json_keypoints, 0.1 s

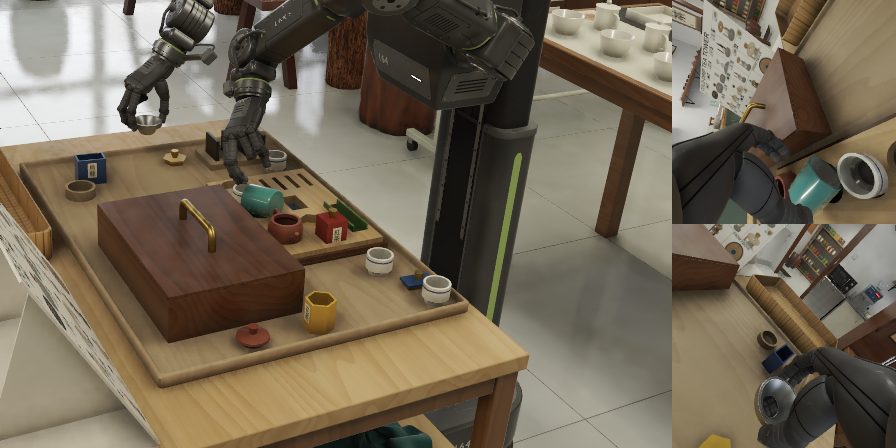R 594 -123 899, 0 0 -100, 99 16 0, 48, tips 12 8 104, 20 69 106, 5 68 105, -8 35 47, -18 35 43. L 507 143 904, -26 39 -89, -88 -48 5, 59, tips 13 -3 104, 20 -75 105, 6 -75 106, -8 -34 55, -18 -33 50. Base. Camera 1219 1521 1614, -48 -75 -46, -86 50 9
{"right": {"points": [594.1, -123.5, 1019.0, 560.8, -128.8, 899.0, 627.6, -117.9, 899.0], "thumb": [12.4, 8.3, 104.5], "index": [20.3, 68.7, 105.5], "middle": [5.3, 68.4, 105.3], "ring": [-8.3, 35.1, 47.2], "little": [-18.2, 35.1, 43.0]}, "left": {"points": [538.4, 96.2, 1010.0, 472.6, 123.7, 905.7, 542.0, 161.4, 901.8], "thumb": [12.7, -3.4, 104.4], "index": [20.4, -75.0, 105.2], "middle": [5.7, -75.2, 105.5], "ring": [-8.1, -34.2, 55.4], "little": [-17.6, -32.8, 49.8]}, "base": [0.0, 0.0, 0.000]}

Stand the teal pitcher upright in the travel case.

{"right": {"points": [594.4, -123.8, 1018.4, 568.2, -127.9, 898.4, 620.5, -119.3, 898.4], "thumb": [12.6, 18.1, 103.7], "index": [19.9, 64.4, 105.4], "middle": [5.2, 63.3, 104.4], "ring": [-8.4, 35.2, 47.0], "little": [-18.0, 35.1, 42.9]}, "left": {"points": [537.7, 96.6, 997.5, 471.8, 124.1, 893.1, 541.5, 161.9, 889.3], "thumb": [12.7, -3.3, 104.4], "index": [20.4, -75.2, 105.2], "middle": [5.7, -75.3, 105.5], "ring": [-8.2, -34.2, 55.6], "little": [-17.4, -32.8, 49.8]}, "base": [0.0, 0.2, 0.000]}
